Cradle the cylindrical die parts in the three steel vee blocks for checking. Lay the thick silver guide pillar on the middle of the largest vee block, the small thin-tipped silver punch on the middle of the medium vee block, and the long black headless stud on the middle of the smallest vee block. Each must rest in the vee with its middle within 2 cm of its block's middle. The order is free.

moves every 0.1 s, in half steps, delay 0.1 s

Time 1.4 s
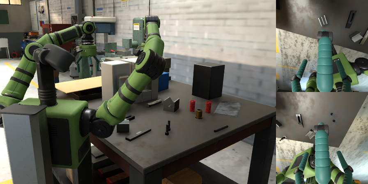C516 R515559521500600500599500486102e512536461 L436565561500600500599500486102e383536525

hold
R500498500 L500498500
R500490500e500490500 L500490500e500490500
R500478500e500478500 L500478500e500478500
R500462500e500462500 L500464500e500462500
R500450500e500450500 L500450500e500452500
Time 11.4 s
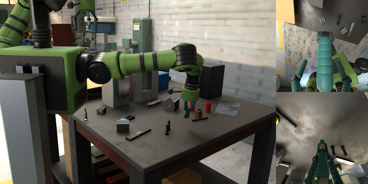C516 R560611528491599506528509404002e542530463 L436510561500600500599500487102e384481525

hold
R509496515497508499534
R518492533496516498500
R535488561494526494500
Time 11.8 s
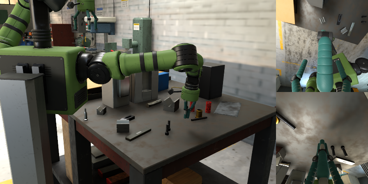C516 R560610528491599506528508404006e542531463 L436510561500600500599500487102e384481525

R551490579493536493500
R559496593490546492500
R559504595490550492500
R545516585490544492500
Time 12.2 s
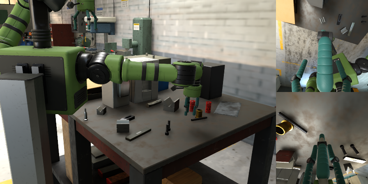C516 R568609540496600504510504401036e541555477 L436509561500600500599500486102e384481525

R530522568490536492500
R516520542
hold
hold
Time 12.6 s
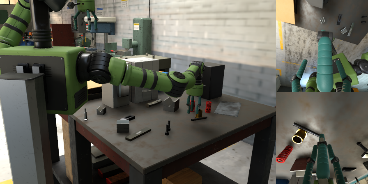C516 R573612550498600500492500400036e538561490 L436510562500600500599500487102e384481525

R504502502501502497500
hold
hold
R504526502
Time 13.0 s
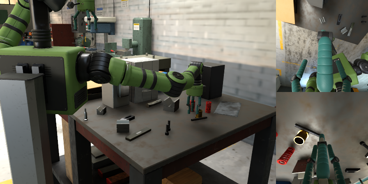C516 R573612551500600500490500400036e537561491 L436509561500600500599500487102e384481525

R505552504
R506568501
R504566502
R504546500
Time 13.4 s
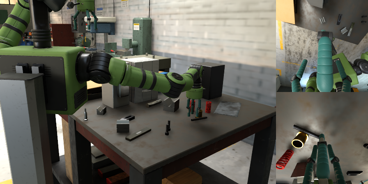C516 R574618551500600500490500400036e537563492 L436510561500600500599500487102e384481525

hold
R500512500
hold
hold
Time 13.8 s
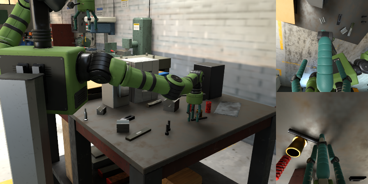C516 R574623551500600500490500400036e536565493 L436510561500600500599500486102e384481525

hold
R500500500500500500464
hold
hold
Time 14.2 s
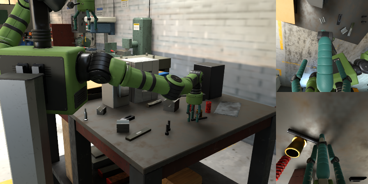C516 R574624551500600500490500400029e536565493 L436510561500600500599500487102e384481525

hold
hold
hold
R502478496
R502454492501498502500
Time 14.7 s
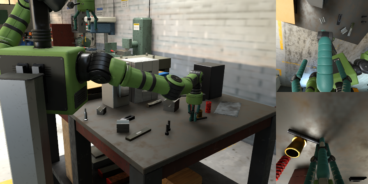C516 R574624551500600500490500400014e536565493 L436510561500600500599500487102e384481525

R496418490502492503500
R482392490502486508500
R460376492503480512500
R436370495504476514500
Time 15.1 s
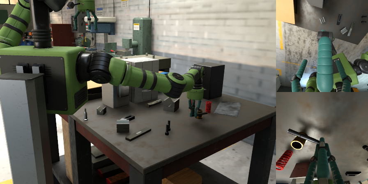C516 R574615550499600501493501400014e538562490 L436510561500600500599500487102e384481525

R409378502505474516500
R391388506505474516500e513460476
R374404509505472516500e511460477
R361418510506472517500
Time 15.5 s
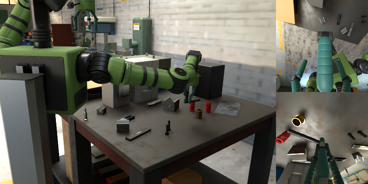C516 R560594550491600503507503400014e540554486 L436510561500600500599500486102e384481525

R353432513506472517500e506472487
R347444514508474516500e502486496
R344454518508474516500
R343462519508474516500
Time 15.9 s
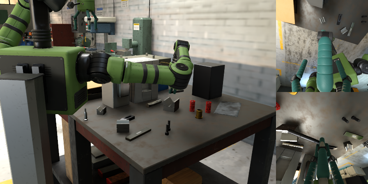C516 R539583552483598504521508402014e541551484 L436510561500600500599500486102e384481525

R341470520509474518500e495502526
R339478521510474517500
R338486522510474517500
R335492522512474516500
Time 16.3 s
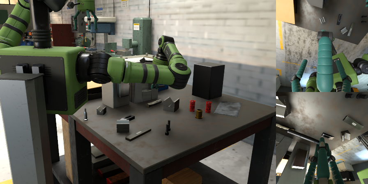C516 R516579555475597506533514407014e540552489 L436510561500600500599500487102e384481525

R335502522512474516500
R336508523512474516500
R340516523512476516500
R343524524514476515500
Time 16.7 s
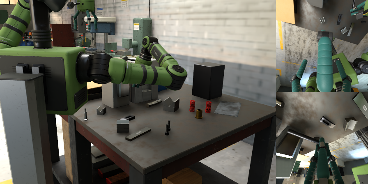C516 R491579558467594507543522413014e536557498 L436510561500600500599500486102e384481525

R345536523514476515500
R347548521516476514500
R355564521516476514500
R364578520516476514500
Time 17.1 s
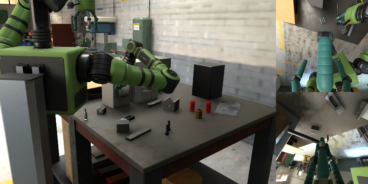C516 R468585561459591509552531421014e529565508 L436510561500600500599500487102e384481525

R384594517516478514500
R405606514516478514500
R435604509515482512500
R463592504512486509500
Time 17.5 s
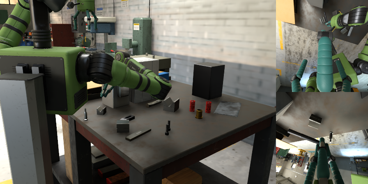C516 R450598564452587510559541430014e523575510 L436510562500600500599500486102e384481525

R482564502
R494536499506494501500
hold
hold
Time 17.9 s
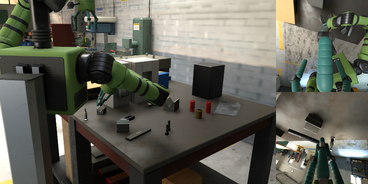C516 R447608564448585511561546435014e522578508 L436510561500600500599500487102e384481525

hold
hold
R500522504
R501540506
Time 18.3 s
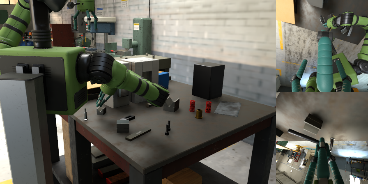C516 R447609564449585511561546435014e522578508 L436510561500600500599500487102e384481525

R500554504
R499552503
R501542502
R500532500
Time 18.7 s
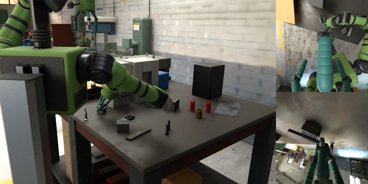C516 R447617565449585511561545435014e521581506 L436510561500600500599500487102e384481525

R500520500
hold
hold
hold
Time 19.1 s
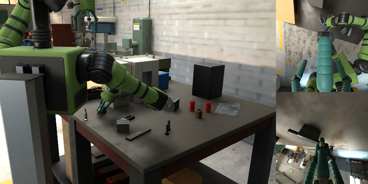C516 R447619565449585511561546435014e521582506 L436510561500600500599500487102e384481525

hold
R502500499500500500515
hold
hold
R500500500
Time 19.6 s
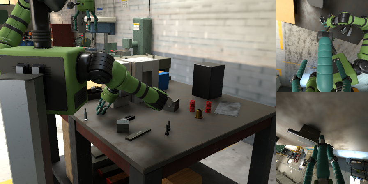C516 R447619565449585511561546435029e521582506 L436510561500600500599500486102e384481525

R504490500
R515474498
R536458506501500497500
R565450519500500493500
R593452537501500486500
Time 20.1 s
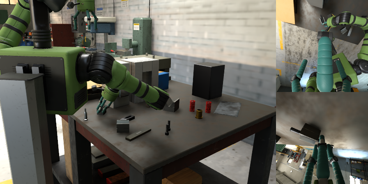C516 R450616565449585511562545436029e523579505 L436510561500600500599500487102e384481525

R614460552500498481500
R626470564499498479500
R632478569499498479500
R636484572499498479500
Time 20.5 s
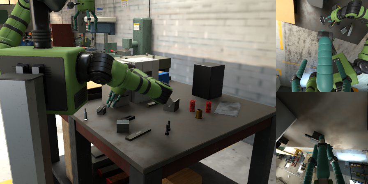C516 R466610573457589511566540436029e526572508 L436510561500600500599500486102e384481525

R637488573501498478500
R638492572501498478500
R637496573500498477500
R637500573500498477500
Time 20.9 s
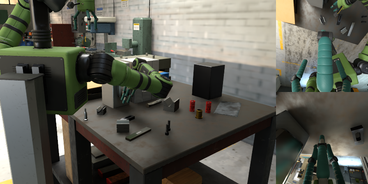C516 R487608584466593511570533437029e525567513 L436510561500600500599500487102e384481525

R637502573500498477500
R634504573500498477500
R631508572500498477500
R617514564501498478500
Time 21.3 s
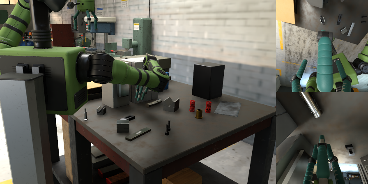C516 R505608594475596510574526437029e522563519 L436510561500600500599500487102e384481525

R596518554500500481500
R568518538501500486500
R540514520
hold
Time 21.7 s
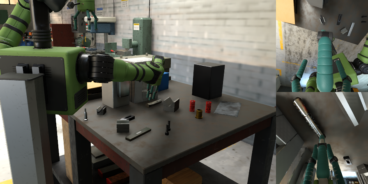C516 R521610603484598510576519438029e513556530 L436510561500600500599500486102e384481525

R507504503
hold
R501500502
hold
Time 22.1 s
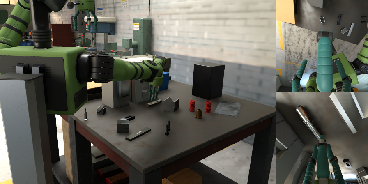C516 R523611604486598510577517438029e512555531 L436510561500600500599500487102e384481525

R501500502500500500528
hold
hold
hold
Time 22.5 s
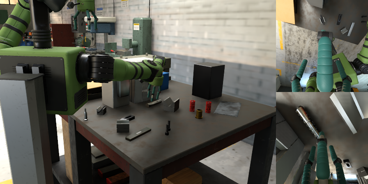C516 R523611604486598510577517438057e512555531 L436510561500600500599500487102e384481525

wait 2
R497514502
R494540506
R491560508500502500500
R489568509
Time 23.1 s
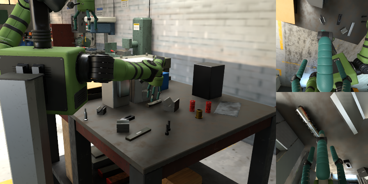C516 R522613604486598510576517438057e510556532 L436510561500600500599500487102e384481525

R491556508
R496536505
hold
hold
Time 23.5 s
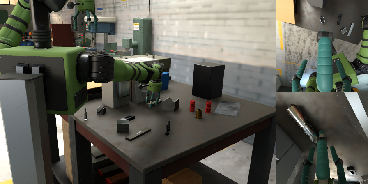C516 R521621605486598510576517437057e507558534 L436510562500600500599500487102e384481525

hold
R500500500
hold
R500500500500500500460
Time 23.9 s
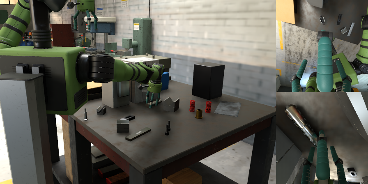C516 R521622605486598510576517437057e506558534 L436510561500600500599500486102e384481525

R500500500500500500460
R500500500500500500460
R500500500500500500460
R502500499500500500490
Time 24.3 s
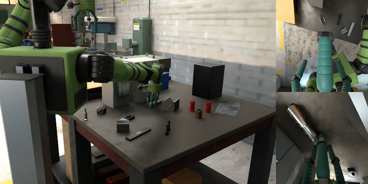C516 R521622606486598510576518437038e506558534 L436510561500600500599500487102e384481525

R502500499500500500490
R502502499500500500490
hold
hold
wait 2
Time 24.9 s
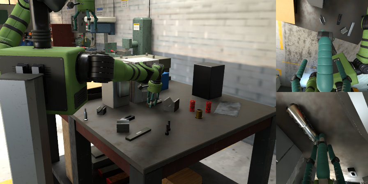C516 R521622606486598511576518437038e506558534 L436510561500600500599500487102e384481525

R502482499499500498500
R502462499497498495500
R505440497493496485500
R509426495489492474500
R518420484482490464500
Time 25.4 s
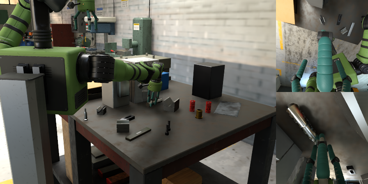C516 R522617605489599508577513438038e508556534 L437510562500600500599500487102e384481525

R526422474479488459500
R538428467476486456500
R549436461473486456500
R556446454471486457500
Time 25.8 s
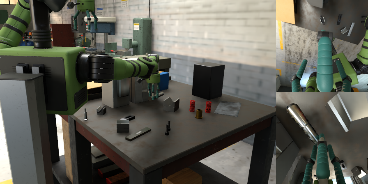C516 R526607602510599496581490443038e507551535 L436510562500600500599500486102e384481525

R558454450471486457500
R561462446471486457500
R563470445471486457500
R563480445469488458500
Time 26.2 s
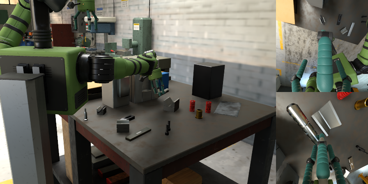C516 R534601595530594485580467451038e508549534 L436510562500600500599500486102e384481525

R559492447470490459500
R547506457475492466500
R533516470479492473500
R517514482487494482500
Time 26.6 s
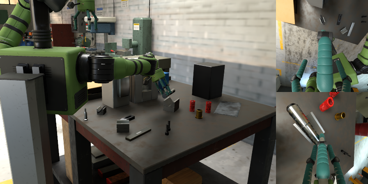C516 R544600587551581472573442464038e510550533 L436510562500600500599500487102e384481525

hold
hold
R499498498
hold
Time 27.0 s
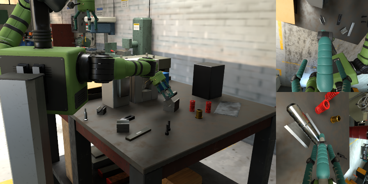C516 R545601585556577470570436468038e510552533 L436510562500600500599500487102e384481525

hold
R497518499
R497536499
R497550499
R498548501
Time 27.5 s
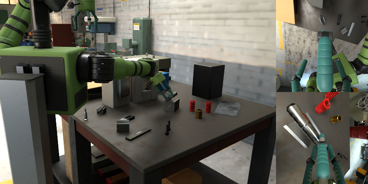C516 R545605585556577470570436468038e509554533 L436510562500600500599500486102e384481525

R498538501
R498528501
R497516499
hold
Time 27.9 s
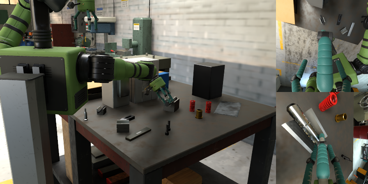C516 R545611585556577469570436468038e508556534 L436510562500600500599500487102e384481525

hold
hold
hold
R500500500500502500510
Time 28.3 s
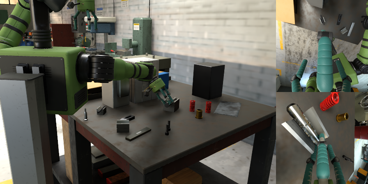C516 R545612585557577470570436468038e508556533 L436510562500600500599500487102e384481525

hold
hold
hold
R497492502
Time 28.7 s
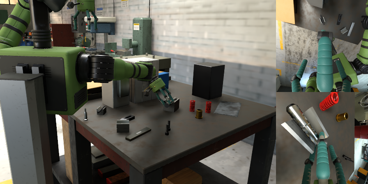C516 R545612585556577470570436467048e507556534 L436510561500600500599500487102e384481525

R487476506
R467462504500498507500
R441454496500496519500
R416454486499492533500e544464476
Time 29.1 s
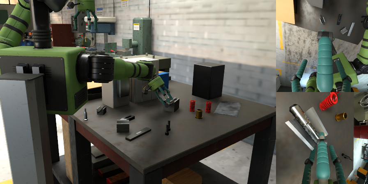C516 R542608586555578470572438468048e508554533 L436510562500600500599500487102e384481525

R395460475500490542500e553454468
R383468466499488548500e552450463
R375476461500488549500e548448463
R371482457501488551500e543452467
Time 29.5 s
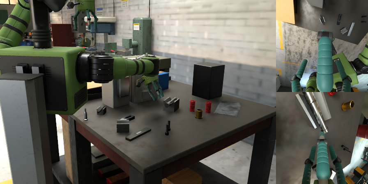C516 R525602582538589474585455473048e516548528 L436510561500600500599500487102e384481525

R369486458502488553500e536464471
R366488458502488553500
R366488458502488553500
R366488458505488553500
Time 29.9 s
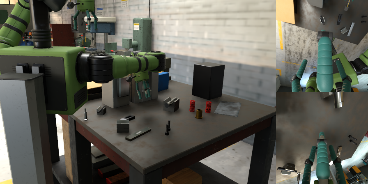C516 R508600577519595476594476478048e521543525 L436510561500600500599500487102e384481525

R368490457506486552500
R369490458508486551500
R369490458508486551500
R367490460510486550500
